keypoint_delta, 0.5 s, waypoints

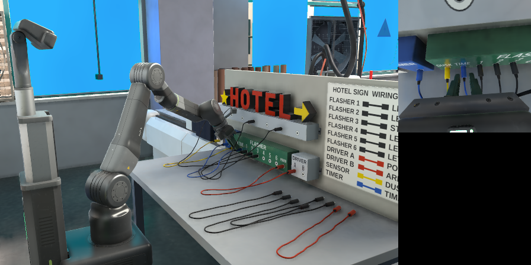R 157 441 1708, 51 82 26, 45 0 -89, 21. Base. Camera 1383, 0 21 98, 100 2 0

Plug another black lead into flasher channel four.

R438414404499500500499501500 B500500500
